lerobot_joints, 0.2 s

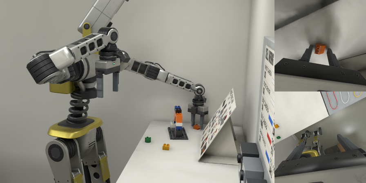R joints 113 68 -78 134 -60 107 -109, 270 -240 370, 0 0 -100, 0 -100 0, 110. L joints 42 64 -55 49 -98 70 -132, 399 597 21, -1 0 -100, 93 -36 -1, 47. Torso joints 476. Base. Camera 958 -1530 687, -39 89 -21, 91 41 1
{"right_j1.pos": 112.8, "right_j2.pos": 68.5, "right_j3.pos": -77.7, "right_j4.pos": 134.0, "right_j5.pos": -59.6, "right_j6.pos": 107.2, "right_j7.pos": -108.8, "right_grip.pos": 100, "left_j1.pos": 41.7, "left_j2.pos": 64.4, "left_j3.pos": -54.8, "left_j4.pos": 48.7, "left_j5.pos": -98.3, "left_j6.pos": 70.4, "left_j7.pos": -131.7, "left_grip.pos": 43, "t1.pos": 476.4, "forward.pos": 0.0, "left.pos": 0.0, "turn_left.pos": 0.0}

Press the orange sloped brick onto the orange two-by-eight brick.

{"right_j1.pos": 112.8, "right_j2.pos": 68.5, "right_j3.pos": -77.7, "right_j4.pos": 134.0, "right_j5.pos": -59.6, "right_j6.pos": 107.2, "right_j7.pos": -108.8, "right_grip.pos": 100, "left_j1.pos": 42.3, "left_j2.pos": 66.4, "left_j3.pos": -54.5, "left_j4.pos": 51.6, "left_j5.pos": -98.3, "left_j6.pos": 72.2, "left_j7.pos": -126.4, "left_grip.pos": 43, "t1.pos": 476.4, "forward.pos": 0.0, "left.pos": 0.0, "turn_left.pos": 0.0}
